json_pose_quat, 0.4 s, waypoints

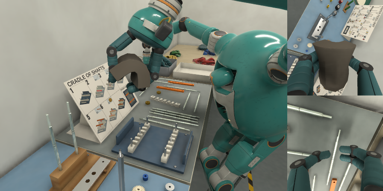R 404 -631 55, 1 -2 -100, -26 -97 2, 20, tips 0 -19 129, 12 17 130, -12 18 131. L 619 404 411, 50 10 -86, 86 -3 50, 25, tips 0 23 146, 12 -20 147, -12 -19 147. Base. Camera 633 771 554, -13 -89 -43, -99 14 1
{"right": {"position": [0.404, -0.631, 0.055], "rotation": [0.008, 0.991, -0.130, 0.005], "gripper": 0.020, "thumb": [0.000, -0.019, 0.129], "index": [0.012, 0.017, 0.130], "middle": [-0.012, 0.018, 0.131]}, "left": {"position": [0.619, 0.404, 0.411], "rotation": [0.148, 0.682, 0.680, 0.223], "gripper": 0.025, "thumb": [0.000, 0.023, 0.146], "index": [0.012, -0.020, 0.147], "middle": [-0.012, -0.019, 0.147]}, "base": [0.000, 0.000, 0.000]}

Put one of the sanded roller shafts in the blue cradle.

{"right": {"rotation": [0.009, 0.991, -0.135, 0.005], "gripper": 0.019, "middle": [-0.012, 0.017, 0.131]}, "left": {"position": [0.618, 0.404, 0.412], "rotation": [0.147, 0.683, 0.680, 0.221], "gripper": 0.021, "thumb": [0.000, 0.021, 0.146], "index": [0.012, -0.017, 0.146], "middle": [-0.012, -0.017, 0.146]}, "base": [0.012, 0.025, -0.049]}
